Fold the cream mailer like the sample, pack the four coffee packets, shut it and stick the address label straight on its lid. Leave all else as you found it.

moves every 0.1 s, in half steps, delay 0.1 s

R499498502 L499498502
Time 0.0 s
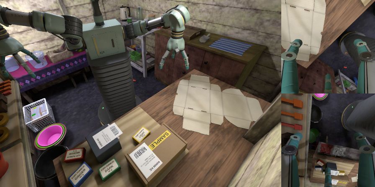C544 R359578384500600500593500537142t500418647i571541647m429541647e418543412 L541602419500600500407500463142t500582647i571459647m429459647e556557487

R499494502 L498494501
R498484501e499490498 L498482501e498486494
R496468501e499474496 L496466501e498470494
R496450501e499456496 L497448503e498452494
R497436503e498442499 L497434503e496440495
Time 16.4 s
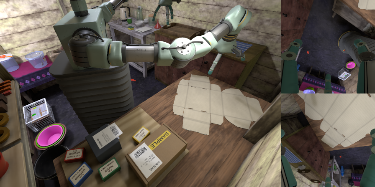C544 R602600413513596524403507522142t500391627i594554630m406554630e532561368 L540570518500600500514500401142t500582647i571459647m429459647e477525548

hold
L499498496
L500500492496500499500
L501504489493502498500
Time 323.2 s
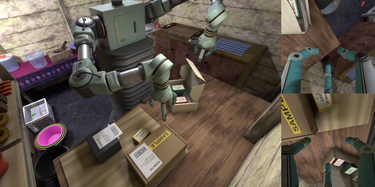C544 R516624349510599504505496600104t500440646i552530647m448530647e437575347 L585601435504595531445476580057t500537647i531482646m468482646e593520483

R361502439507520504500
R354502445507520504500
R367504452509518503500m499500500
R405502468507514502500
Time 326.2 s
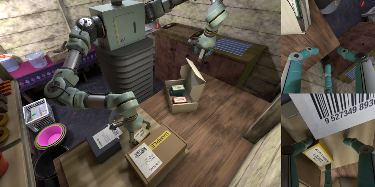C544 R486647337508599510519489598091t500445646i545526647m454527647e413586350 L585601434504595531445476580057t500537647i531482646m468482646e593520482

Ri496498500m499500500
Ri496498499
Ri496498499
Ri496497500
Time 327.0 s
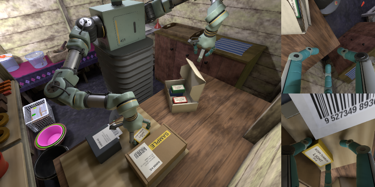C544 R486646337508599510519489598086t500443646i537521646m453528646e413586350 L585601434504595531445476580057t500537647i531482646m468482646e593520482

Ri496498500
Ri496498500
Ri496498500
Ri496498500
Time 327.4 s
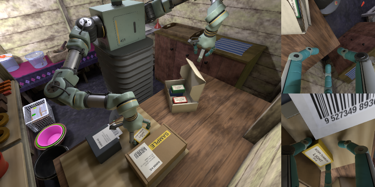C544 R486646337508599510519489598083t500443646i532519646m453528646e413586350 L585601434504595531445476580057t500537647i531482646m468482646e593520482

Ri496498500
Ri496498500
Ri496498500
Ri496498500
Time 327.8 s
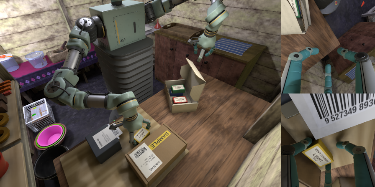C544 R486646337508599510519489598080t500443646i528516646m453528646e413586350 L585601434504595531445476580057t500537647i531482646m468482646e593520482

Ri496498500
Ri496498500
Ri496498500
Ri496498500
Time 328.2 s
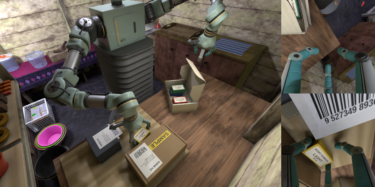C544 R486646337508599510519489598076t500443646i523514646m453528646e413586350 L585601434504595531445476580057t500537647i531482646m468482646e593520482

Ri496497500
Ri496497500
Ri496497500
Ri496498500
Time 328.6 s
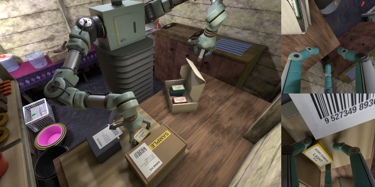C544 R486646337508599510519489598073t500443646i519511646m453528646e413586350 L585601434504595531445476580057t500537647i531482646m468482646e593520482

Ri496498500
Ri496498500
Ri496498500
Ri496498500
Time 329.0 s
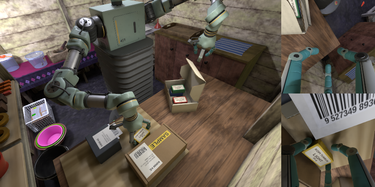C544 R486646337508599510519489598069t500443646i514509647m453528646e413586350 L585601434504595531445476580057t500537647i531482646m468482646e593520482

Ri496497500
Ri496497500
Ri496497500
Ri495498500
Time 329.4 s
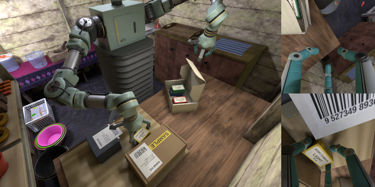C544 R486646337508599510519489598066t500443646i510506647m453528646e413586350 L585601434504595531445476580057t500537647i531482646m468482646e593520482

Ri495498500
Ri495497500
Rt500504500i497498498m503498500
Rt500509500i494496495m509495500
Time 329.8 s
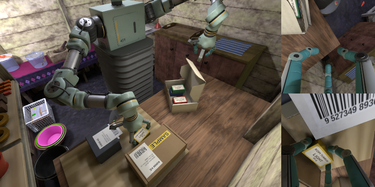C544 R486646337508599510519489598061t500444646i505503647m453527647e413586350 L585601434504595531445476580057t500537647i531482646m468482646e593520482

Rt500506500i499499500m504497500
Rt500503500i498499500
Rt500506500i494496497m508494500
Rt500510499i488493492m513491498
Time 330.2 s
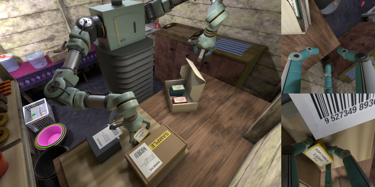C544 R486647337508599510519489598057t500446646i503502646m455527647e413586350 L585601434504595531445476580057t500537647i531482646m468482646e593520482

Rt500511499
Ri490495493
Rm512492499
hold
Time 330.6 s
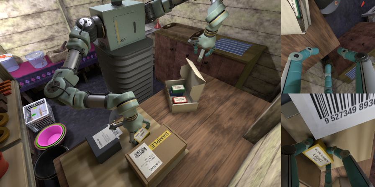C544 R486646337508599510519489598055t500447646i502501645m456526646e413586350 L585601434504595531445476580057t500537647i531482646m468482646e593520482

hold
hold
R499480502
R501460502
R501428502
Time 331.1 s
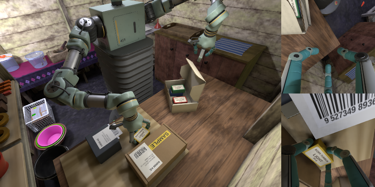C544 R486645337508599510519489597055t500447646i502501645m456526646e413585350 L585601434504595531445476580057t500537647i531482646m468482646e593520482

R501402502
R499384502
R499382502
R499412502
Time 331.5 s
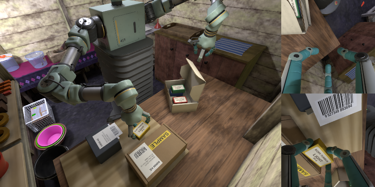C544 R486629337509599509519489598055t500447646i502501645m456526646e412575347 L585601434504595531445476580057t500537647i531482646m468482646e593520482

R499448502
Ri491495495m512491499
hold
hold
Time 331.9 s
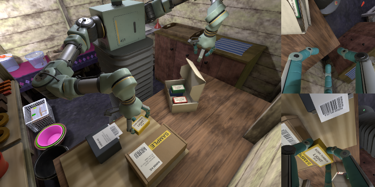C544 R486623337508599509519489598055t500447646i502501645m455526646e412572346 L585601434504595531445476580057t500537647i531482646m468482646e593520482

hold
R531496514500516500500
R564496525498532501500e561506494
R594494537498546501500
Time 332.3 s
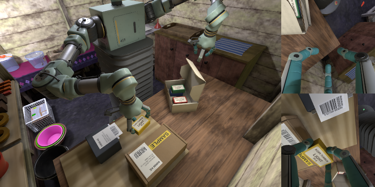C544 R489623338509599509525489596055t500447646i502501645m455526646e415572346 L585601434504595531445476580057t500537647i531482646m468482646e593520482

R606496542498550501500
R609494543500552500500
R607494543500552500500
R602494549499552498500
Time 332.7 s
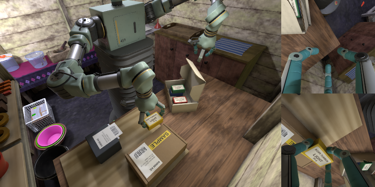C544 R506623344510599506550490586055t500447646i502501645m455526646e430571345 L585601434504595531445476580057t500537647i531482646m468482646e593520482

R594496558499550498500
R583498576499544498500
R570498594500538500500
R557500616500532500500
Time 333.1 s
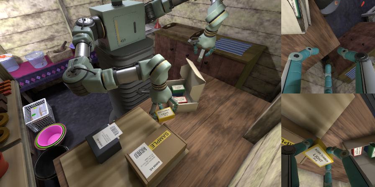C544 R520623355512599503570490570055t500447646i502501645m455526646e443569347 L585601434504595531445476580057t500537647i531482646m468482646e593520483

R547500632500528500500
R542502640500526500500e575498522
R542504640500524500500
R553506630500520500500
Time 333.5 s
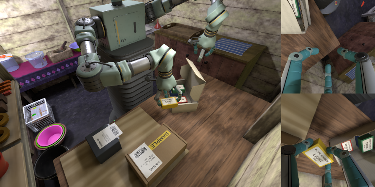C544 R528623375512599501580490559055t500447646i502501645m455526646e455567350 L585601435504595531445476580057t500537647i531482646m468482646e593520483

R570508615502516499500
R589510595
R599518573502506499500
R589536549
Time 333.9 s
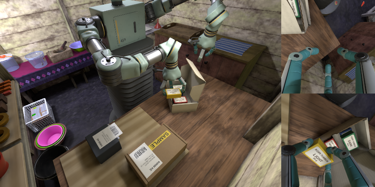C544 R540625392512599501584490554055t500447646i502501645m455526646e471567358 L585601435504595531445476580057t500537647i531482646m468482646e593520482

R567556530e559556551
R539570513499500498500
R521572506
R507560502
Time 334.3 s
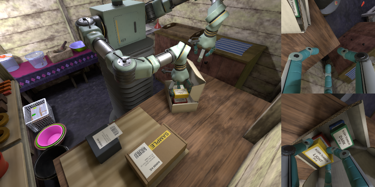C544 R549635395512599501584490553055t500447646i502501645m455526646e479575365 L585601435504595531445476580057t500537647i531482646m468482646e593520482

R501544502t500507500i493497496m510494499
R498526501t500503500i498499499m503498500
Rt500499500i501500500m499500500
Rt500498500i502501500m498501500
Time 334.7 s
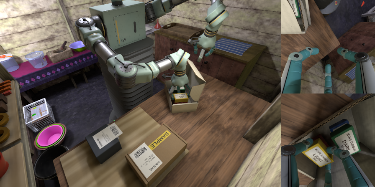C544 R550641395512599501584489553057t500446646i503502646m454527646e479580366 L585601435504595531445476580057t500537647i531482646m468482646e593520482

Rt500497500i503502500m497501500
Rt500496500i504502500m497502500
Rt500489500i521512500m490505500
Rt500488500i535520499m489506500
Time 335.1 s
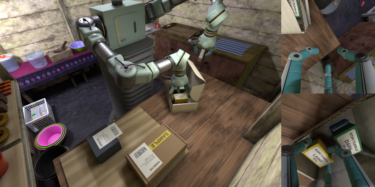C544 R550641395512599501584489553068t500441646i508505645m450529647e479580366 L585601435504595531445476580057t500537647i531482646m468482646e593520482

Rt500492500i542524497m494504500
Rt500494500i531518500m500500499
Rt500498500i522512501m504498500
Rt500501500i515508501m505497500
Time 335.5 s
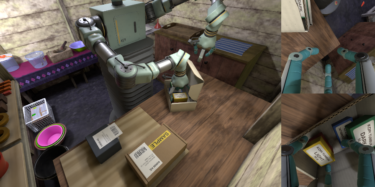C544 R550641395512599501584489553106t500432647i545526646m445532646e479580366 L585601435504595531445476580057t500537647i531482646m468482646e593520482

Ri512506500m505497500
Rt500502500i509505499
R497494505t500504500
R495474504t500505500
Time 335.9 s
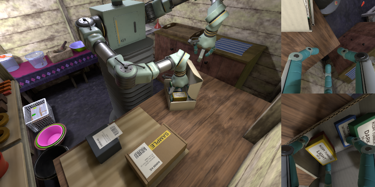C544 R550641395512599501584489553107t500435647i554531646m450529646e479580366 L585601435504595531445476580057t500537647i531482646m468482646e593520482

R490448501t500506500i502502500
R475428495t500506500i501501500
R457420488i497498501
R431428477i495497501
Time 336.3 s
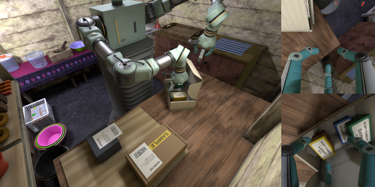C544 R548633395512599501584489553103t500442647i555532646m450529646e477574363 L585601435503595531445476580057t500537647i531482646m468482646e593520482

R412438464500502500500t500501500m501499500
R407454448501506498500t500501500i496497500
R414464434504512493500i496498500m505497500e397492447
R432472420508522485500i498499500m503498500
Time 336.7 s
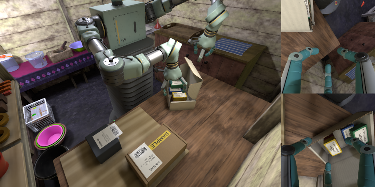C544 R535625388514599501585488551097t500443647i550529647m451528646e465567354 L585601435504595531445476580057t500537647i531482646m468482646e593520482

R450476408510528478500i497499500m503498500
R465480398512534476500t500505500i493496500m507496500
R473482393511536474500t500504500i496498500m503498500
R476482390511536474500t500504500i497498500
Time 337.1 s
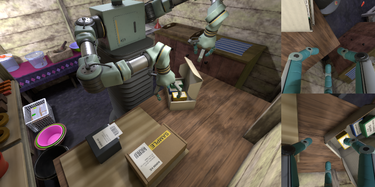C544 R529621373526597503590475536087t500447647i545526647m457525646e447570348 L585601435504595531445476580057t500537647i531482646m468482646e593520482

R478482396511534474500t500503500i499499500
R484486424508526479500t500501500i497498500m503498500
Rt500505500i491495499m508496500
Rt500501500i499500500m499501500
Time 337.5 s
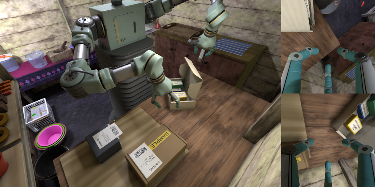C544 R526619359538593504590462520081t500449647i541524647m459523646e435573346 L585601434504595531445476580057t500537647i531482646m468482646e593520482

Ri502501500
hold
Rm498501500
R498498509497492503500t500499500i502501500m499501500
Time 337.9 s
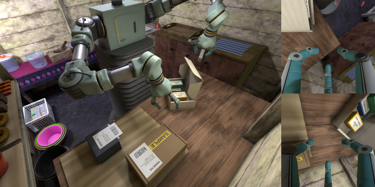C544 R527619359539592503590462519083t500450647i543525647m457525646e435573346 L585601435504595531445476580057t500537647i531482646m468482646e593520482

R501500525490478507500
R503500539484464509500t500498500i502501500m498501500
R504500549478456511500
R505500551478452511500t500498500i502501500m498501500
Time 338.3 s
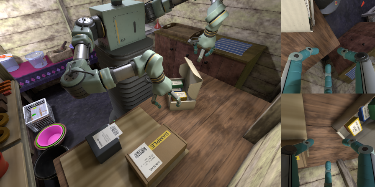C544 R527620363534594502588467535087t500448647i544526647m456526646e438572347 L585601434504595531445476580057t500537647i531482646m468482646e593520482

R503500553479452513500
R503500553479452513500t500498500i502501500m498501500
R503500553477452513500
R505500551477452513500t500498500i502501500m498501500e553494511
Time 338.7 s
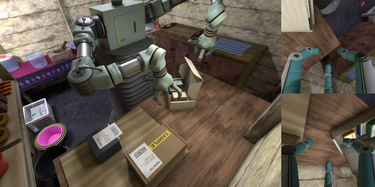C544 R528620371528596499577478560090t500447647i546527647m454527646e445570348 L585601435504595531445476580057t500537647i531482646m468482646e593520482

R503502551477452513500t500498500
R503502551479452513500t500498500i502501500m498501500
R503502551479452513500
R503500551479452513500t500498500i502501500m498501500
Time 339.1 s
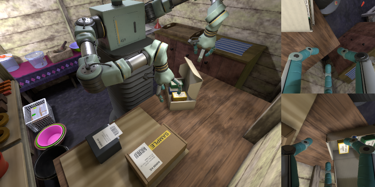C544 R528621379522597494560491580094t500445647i548528647m452528646e453569350 L585601435504595531445476580057t500537647i531482646m468482646e593520482

R503500553479452513500
R503500553478452511500t500498500i502501500m498501500
R503502551478452511500
R503502551478452511500t500498500i502501500m498501500
